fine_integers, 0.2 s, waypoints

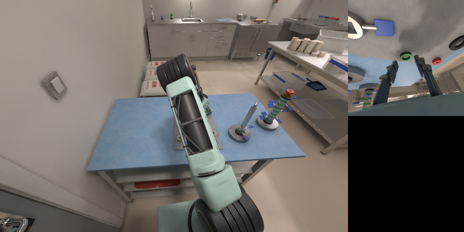R 647 -208 52, 28 -50 -82, 87 50 -1, 54. Base. Camera 1 123 680, 70 -10 -71, -15 -99 0
64695,-20843,5247,12922,22388,-4157,5373,0,0,0

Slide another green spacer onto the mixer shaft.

65185,-21624,3847,12874,22394,-4112,5373,-10,-15,0
